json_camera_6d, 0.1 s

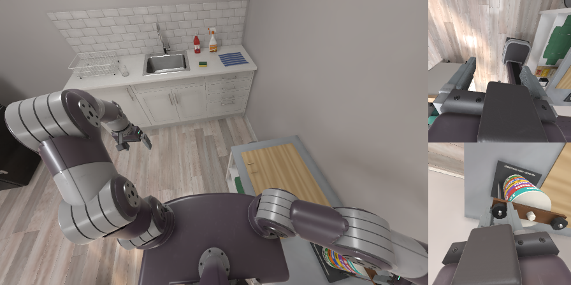R 651 548 548, 1 55 83, -61 -66 44, 30. L -358 20 674, 0 55 83, 100 -5 3, 94. Base. Camera 1004, 0 -55 -83
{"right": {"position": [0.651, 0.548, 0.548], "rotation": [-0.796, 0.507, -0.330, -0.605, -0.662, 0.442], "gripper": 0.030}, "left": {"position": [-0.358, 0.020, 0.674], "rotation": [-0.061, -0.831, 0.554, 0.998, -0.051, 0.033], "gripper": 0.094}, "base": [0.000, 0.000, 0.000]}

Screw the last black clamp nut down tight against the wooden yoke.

{"right": {"position": [0.650, 0.547, 0.547], "rotation": [-0.854, 0.436, -0.284, -0.520, -0.711, 0.474], "gripper": 0.045}, "left": {"position": [-0.358, 0.020, 0.674], "rotation": [-0.061, -0.830, 0.554, 0.998, -0.051, 0.032], "gripper": 0.094}, "base": [0.000, 0.000, 0.000]}
